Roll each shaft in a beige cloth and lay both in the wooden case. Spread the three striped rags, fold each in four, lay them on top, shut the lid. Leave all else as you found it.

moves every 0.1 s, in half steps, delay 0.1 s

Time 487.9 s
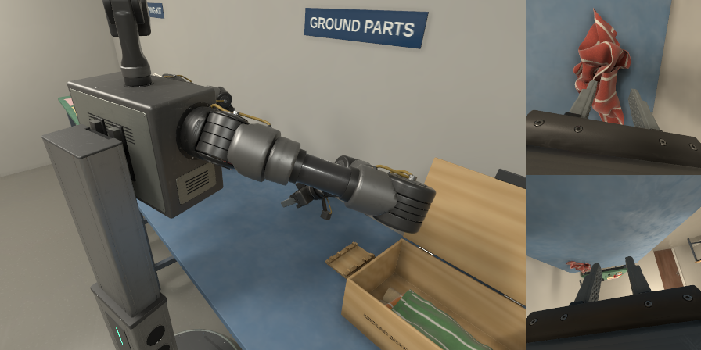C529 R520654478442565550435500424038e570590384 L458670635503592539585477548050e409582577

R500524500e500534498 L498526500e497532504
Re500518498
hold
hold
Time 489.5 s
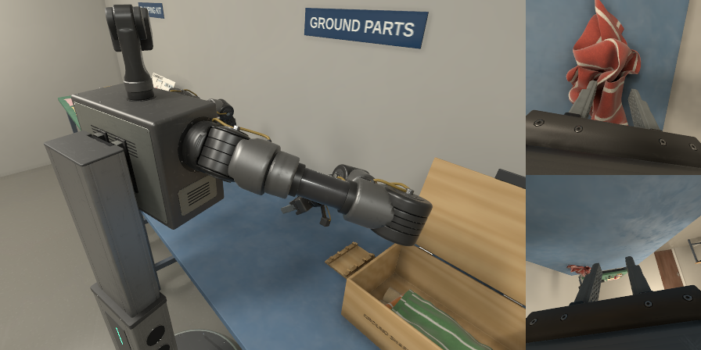C529 R520659478442565550434500424038e570597383 L458684638503592539584477549050e414595574

L499514506
L502504502500500500500
hold
hold
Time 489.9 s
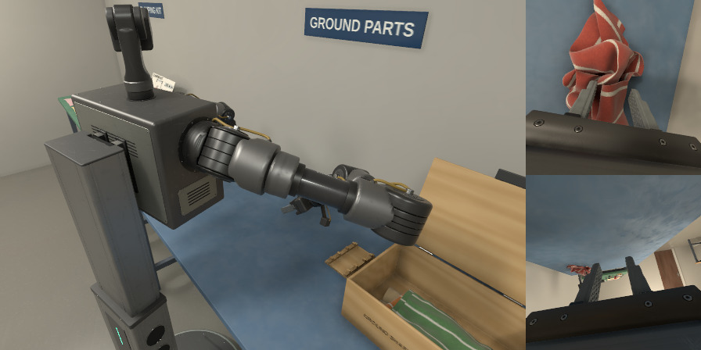C529 R520659478442565550434500424038e570597383 L458687639503592538584477549050e418598571

hold
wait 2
L500504500
L500508498
L500510498
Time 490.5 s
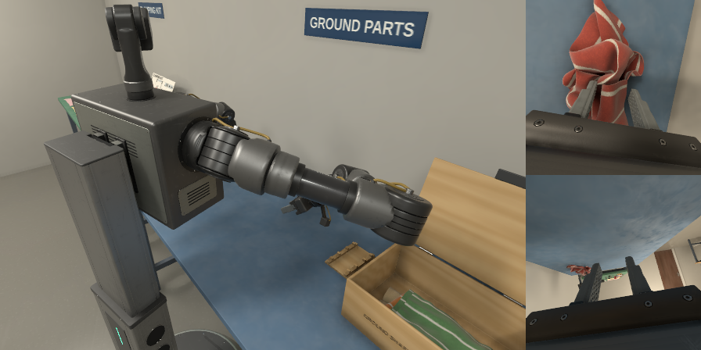C529 R520659478442565550434500424038e570597383 L458687639503592538584477549050e419598571

L502508498
hold
hold
hold
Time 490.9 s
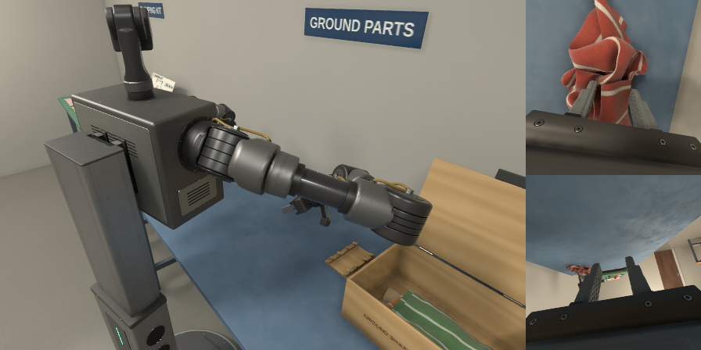C529 R520659478442565550434500424038e570597383 L459689639503592538584477549050e420599570

L500500500500500500494
hold
hold
hold
hold
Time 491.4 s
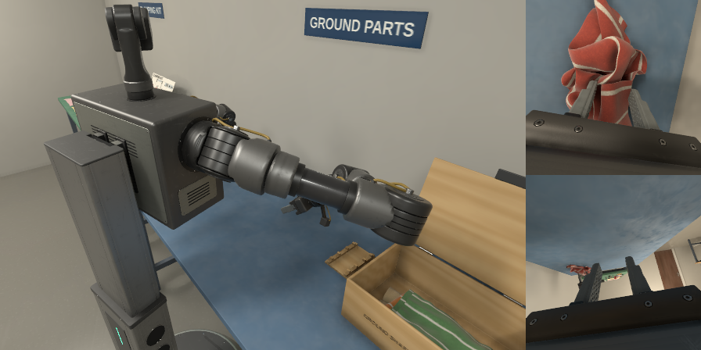C529 R520659478442565550434500424038e570597383 L459689639503592538584477549050e420600570

hold
hold
hold
L498500500500500500493
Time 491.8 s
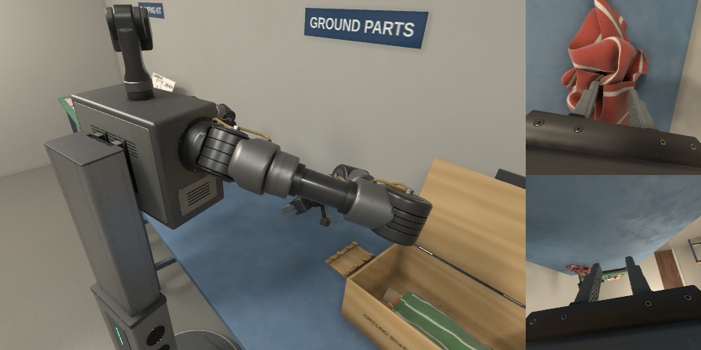C529 R520659478442565550434500424038e570597383 L459689639503592538584477549044e420600570

hold
hold
hold
L500498500500500500492
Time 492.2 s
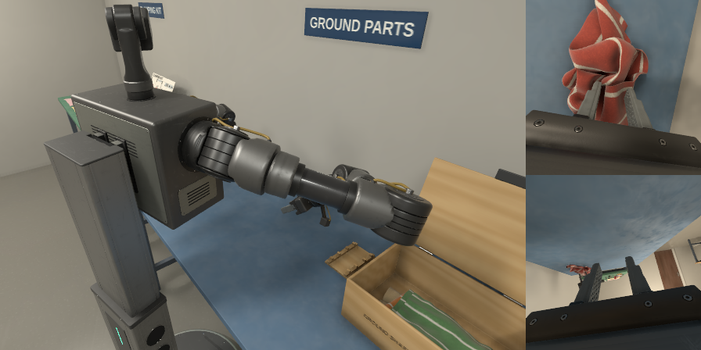C529 R520659478442565550434500424038e570597383 L459689639503592538584477549037e420599570

hold
hold
L500500500
L500500500500500500493
hold
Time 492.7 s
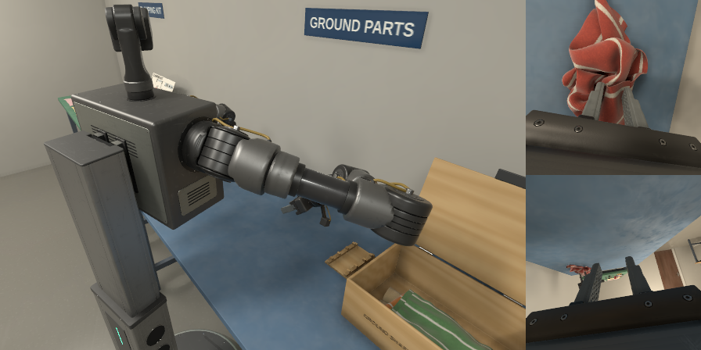C529 R520659478442565550434500424038e570597383 L459689639503592538584477549029e420599570

hold
hold
L500500500500500500493
hold
hold
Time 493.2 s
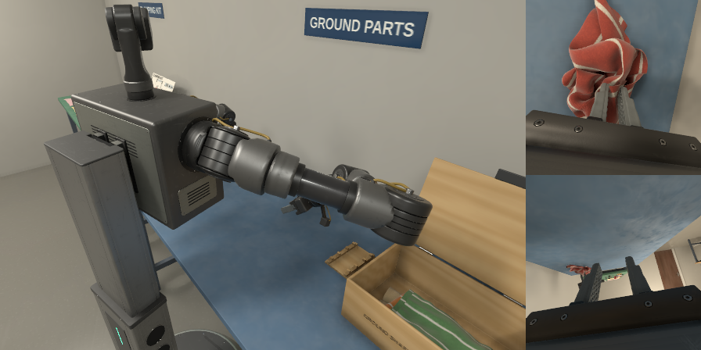C529 R520659478442565550434500424038e570597383 L459689639503592538584477549015e420599570

hold
L500500500500500500492
L500500500500500500492
L500500500500500500495
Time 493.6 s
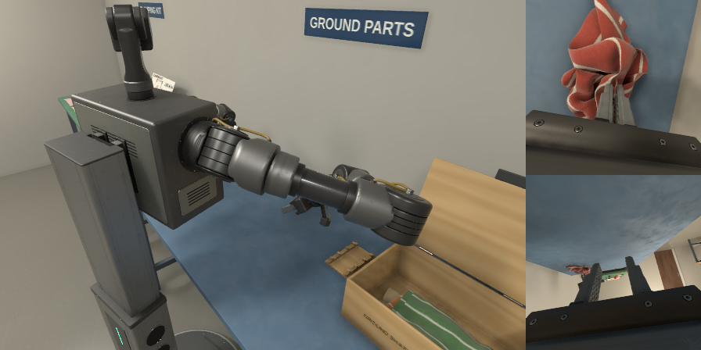C529 R520659478442565550434500424038e570597383 L459689639503592538584477549005e420600570

hold
hold
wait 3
L499486494
L498470487
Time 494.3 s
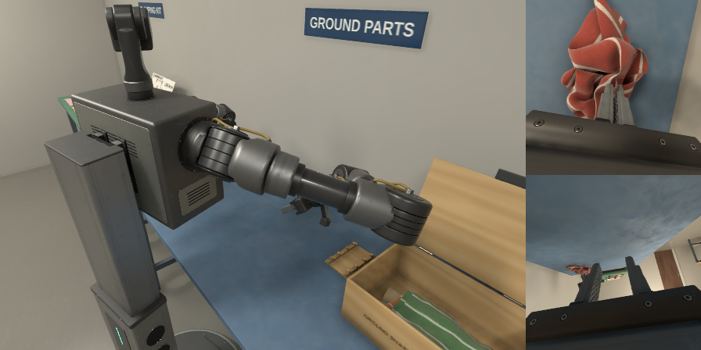C529 R520659478442565550434500424038e570597383 L459689639503592538584477549004e420600570

L497450481
L496442475
L497434473
L495432471
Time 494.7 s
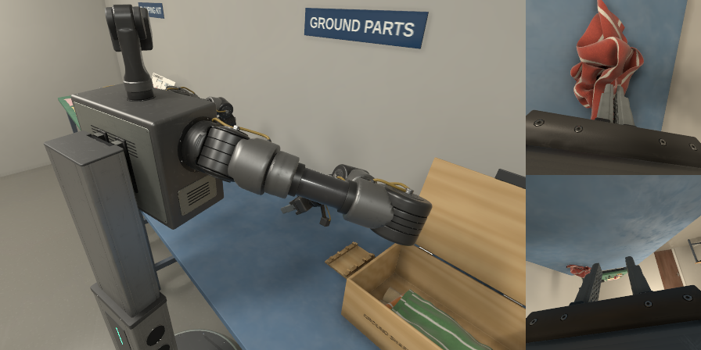C529 R520659478442565550434500424038e570597383 L458679635503592538584477548004e411592576

L496426467496498499500
L496420465494498497500
L495410460493496495500e461440515
L493406458491496494500e465434512
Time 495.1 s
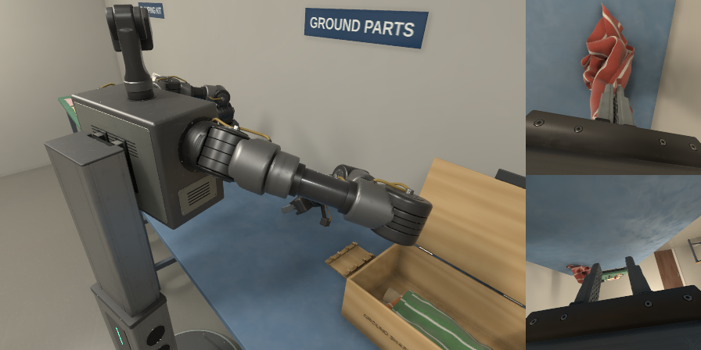C529 R520659478442565550434500424038e570597383 L458664628504593537584477549004e402583580

Re500498498 L494398456491496494500e470422507
L496398455489496494500e479408502
L494400452491496496500e480402496
L497400449491496496500e484394489
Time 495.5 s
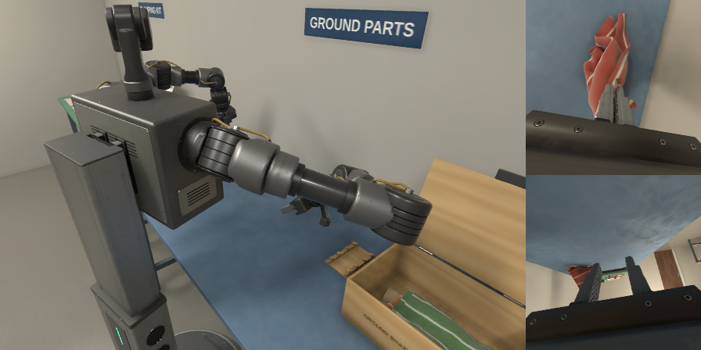C529 R520659478442565550434500424038e570597383 L456645620507594532581476553004e396568582

L500404443489496496500e487398483
L503406440489496496500e490394476
L506410432489496496500e495398471
L509416426488496498500e493414470
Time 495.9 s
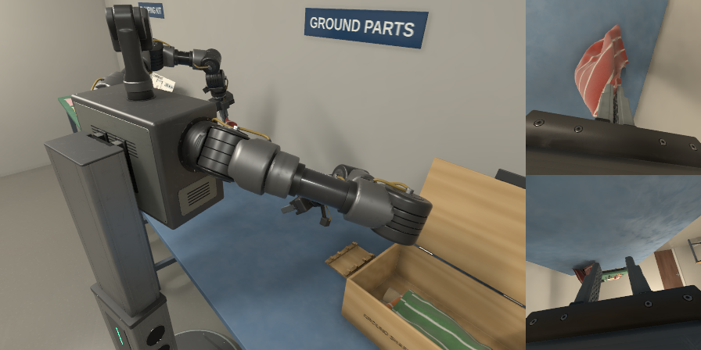C529 R520659478442565550434500424038e570597383 L456626608510596527579476556004e392548579

L512418423486498498500e498420467
L514418423486498498500e498428467
L514418423486498498500e497436469
L514418421486498498500e498436465
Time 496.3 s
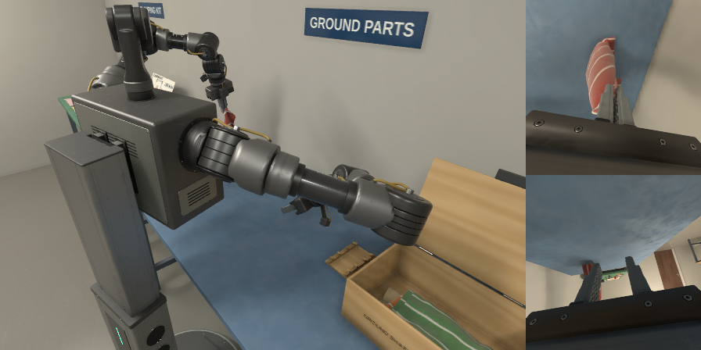C529 R520659478442565550434500424038e570597383 L458610594511597519578479559004e391531573

L516422420489496496500e498438463
L517426418489496496500e500444464
L521438418490498498500e509446459
L523448419492498501500e518448458
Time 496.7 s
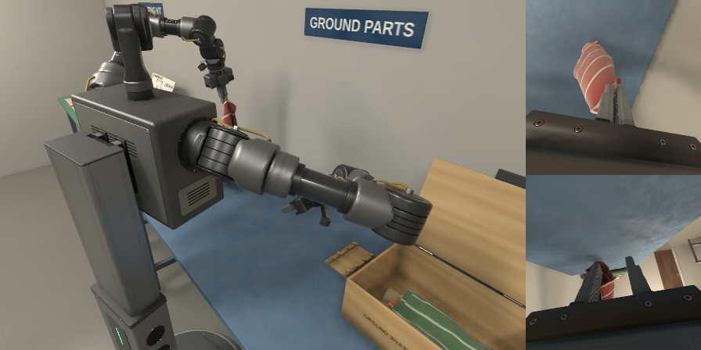C529 R520659478442565550434500424038e570597384 L461595578514598513576482562004e390520566

L525460419493496503500e525460464
L527466419493496503500e528470468
L527474419
L527478419495498503500
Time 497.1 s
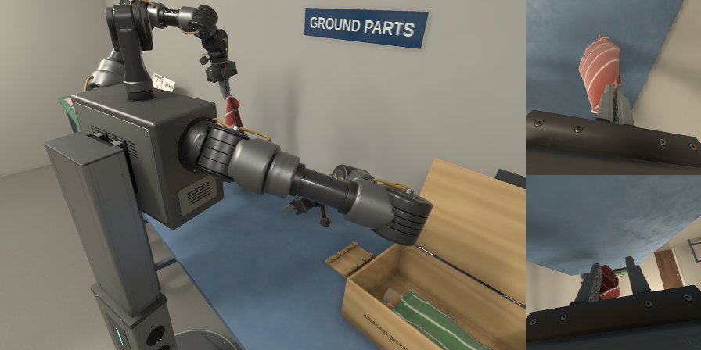C529 R520659478442565550434500424038e570597383 L466587562512599509575485564003e395511558

L527478419497498504500
L527478419495496503500
L526476421
L525476427495496503500
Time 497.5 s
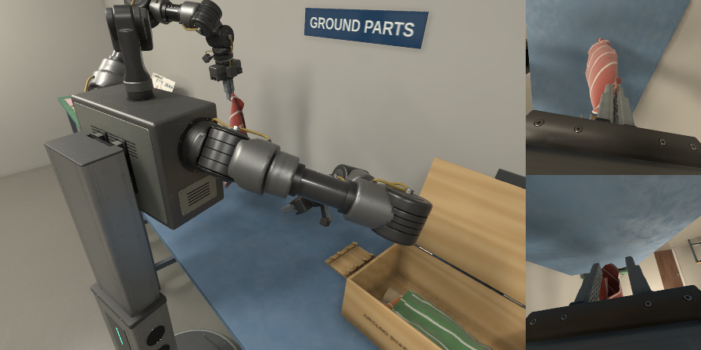C529 R520659478442565550434500424038e570597383 L471583546510599507574488566003e402507552

L521476441e529478463
L516476454e517474460
L513476464e507470459
L512474470e506476465
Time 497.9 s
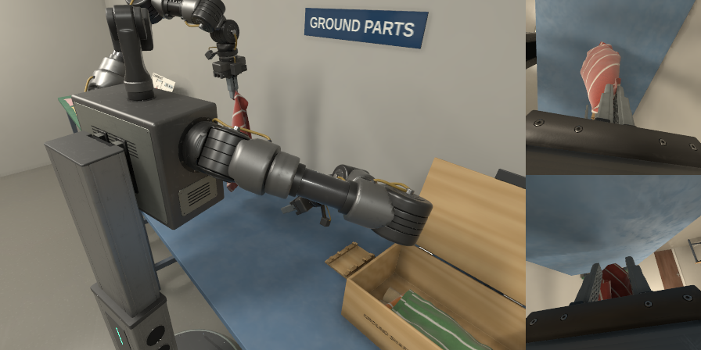C529 R520659478442565550434500424038e570597383 L475578535508599506574490567003e407503545

L510472475e505480470
L510468479
L507468483
L507466483
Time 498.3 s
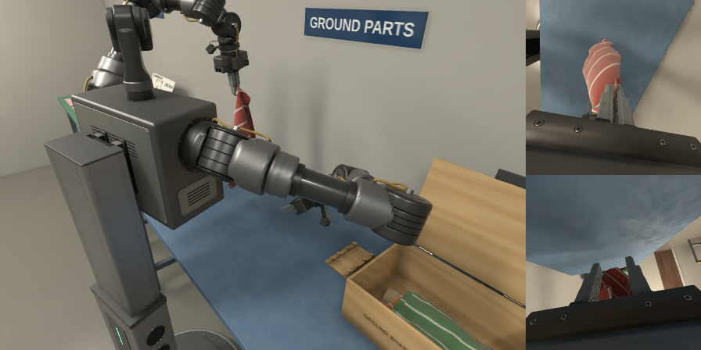C529 R520659478442565550434500424038e570597383 L478572530509599506574490567004e408498539

L507468485
L506468487
L504480491
hold
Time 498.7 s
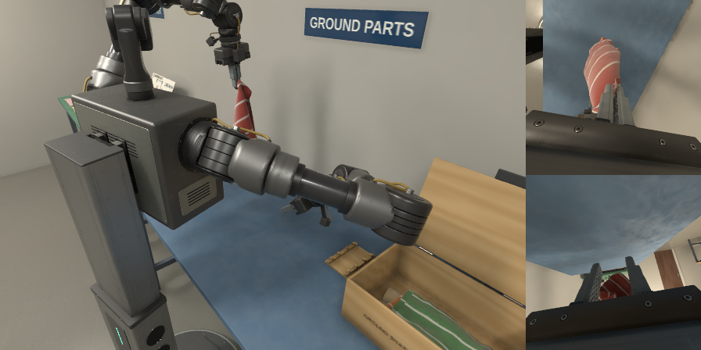C529 R520659478442565550434500424038e570597383 L479566527509599506574490567004e409496534

hold
hold
hold
hold
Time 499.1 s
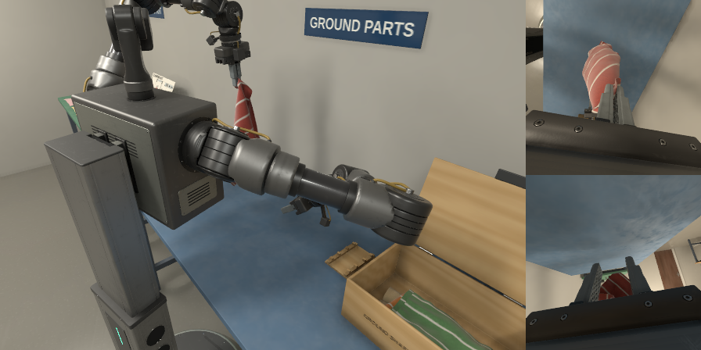C529 R520659478442565550434500424038e570597383 L479566527509599506574490567004e409495533

hold
hold
hold
hold
